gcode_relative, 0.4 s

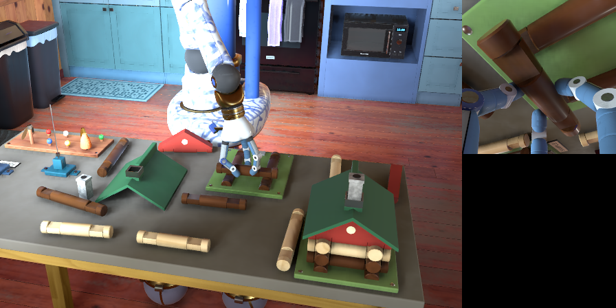R 476 227 55, 10 24 -97, -50 85 16, 35, tips 0 -25 146, 25 14 147, -20 12 146. Base. Camera 1694 444 710, -88 -19 -44, -21 98 0

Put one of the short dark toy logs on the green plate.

G91 G1 X0.2 Y0.5 Z-17.4 A-0.4 B0.4 C-0.3 S20.3
M100 (index) 2.9 1.4 0.4
M100 (middle) -1.3 -0.8 -0.5
